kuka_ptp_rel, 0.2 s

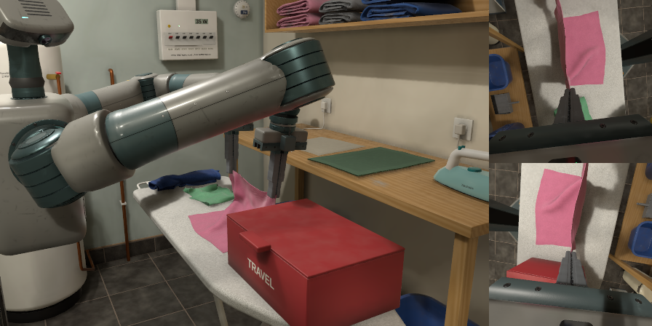R joints 113 27 -111 98 -64 76 -26, 587 -93 1009, -9 8 -99, 100 0 -9, 2. L joints 100 38 -91 100 -74 89 -27, 588 160 1009, -9 -14 -99, -100 0 9, 2. Torso joints 666. Base. Camera 37 -1008 1369, 44 86 -25, 89 -46 -2

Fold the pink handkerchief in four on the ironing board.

R: PTP_REL {A1 0.95, A2 0.56, A3 -0.41, A4 3.73, A5 -1.94, A6 -1.49, A7 2.81}
R: GRIP(3.0)
L: PTP_REL {A1 0.40, A2 0.92, A3 -0.16, A4 3.91, A5 -1.71, A6 -0.97, A7 2.81}
L: GRIP(2.7)
